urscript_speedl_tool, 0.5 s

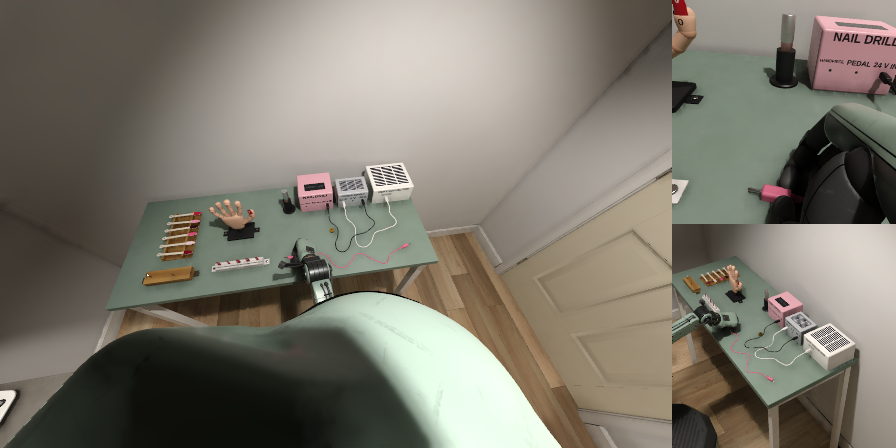R -175 836 397, -50 87 6, 11 0 99, 0, tips 23 41 128, 25 67 131, 8 53 78, -13 50 70. Base. Head 25 56. Camera 834, 0 83 56, 100 0 0

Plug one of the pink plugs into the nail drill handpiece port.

speedl(in_tool([0.022, 0.004, -0.044, -0.01, 0.02, 0.04]), a=5)
rq_move(255)
set_thumb([-0.001, -0.021, 0.013])
set_index([-0.004, 0.019, 0.013])
set_middle([0.000, 0.003, -0.005])
set_ring([0.000, 0.003, -0.006])
set_base([0.000, 0.000, 0.000])
set_head([0.00, 0.00])
